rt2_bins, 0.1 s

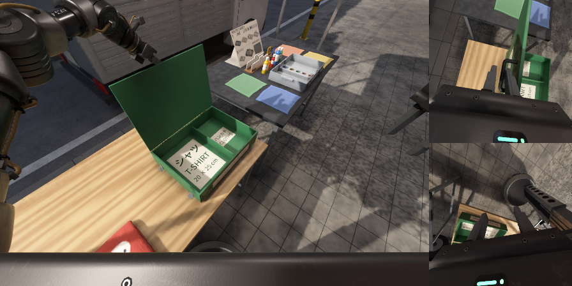R 360 -443 1254, -8 15 -99, -100 0 8, 56. L 809 232 1211, 45 -43 -79, -65 -76 4, 18. Base. Head 0 52. Camera 125 0 1543, 61 0 -79, 0 -100 0

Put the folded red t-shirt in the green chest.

0 128 129 128 125 125 123 118 127 129 131 128 128 128 214 128 128 128 128 128
